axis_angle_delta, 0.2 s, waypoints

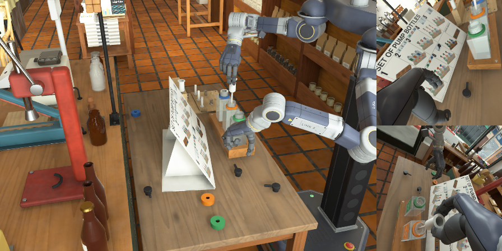R 466 -87 263, 1 0 -100, 50 87 1, 20, tips 15 29 124, 24 64 125, 6 64 125, -10 43 56, -22 41 51. L 536 218 145, 0 -1 -100, -64 77 0, 57, tips 15 -11 124, 24 -83 126, 7 -83 126, -10 -40 66, -21 -39 60. Base. Camera 908 1175 861, -17 -84 -52, -98 21 -2

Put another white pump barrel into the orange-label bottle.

right position: 0.0 0.0 -2.9; rotation: -0.17 0.98 0.02 0.6; gripper: 0.5; thumb: 0.1 1.1 -0.3; index: -0.1 -0.5 -0.1; middle: 0.0 -0.5 -0.2; ring: 0.0 -0.1 0.0; little: 0.1 -0.1 0.1
left position: 0.0 0.0 0.0; gripper: 5.8; thumb: 0.0 0.1 0.0; index: 0.0 0.0 0.0; middle: 0.0 -0.1 0.0; ring: 0.0 0.0 -0.1; little: -0.1 0.0 0.0
base: 0.0 0.0 0.0
